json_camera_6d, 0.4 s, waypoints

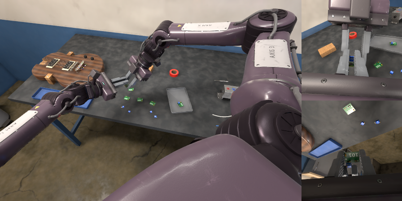R -106 -82 676, -59 60 54, 56 78 -26, 29. L -120 -90 650, 73 -33 60, 56 79 -25, 9. Camera 1492, 0 -61 -79
{"right": {"position": [-0.106, -0.082, 0.676], "rotation": [0.582, -0.149, 0.799, 0.563, 0.783, -0.264], "gripper": 0.029}, "left": {"position": [-0.120, -0.090, 0.650], "rotation": [0.388, -0.520, -0.761, 0.562, 0.788, -0.252], "gripper": 0.009}}

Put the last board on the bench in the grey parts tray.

{"right": {"position": [-0.106, -0.083, 0.676], "rotation": [0.581, -0.148, 0.800, 0.563, 0.784, -0.263], "gripper": 0.000}, "left": {"position": [-0.126, -0.084, 0.656], "rotation": [0.391, -0.522, -0.758, 0.563, 0.787, -0.252], "gripper": 0.000}}
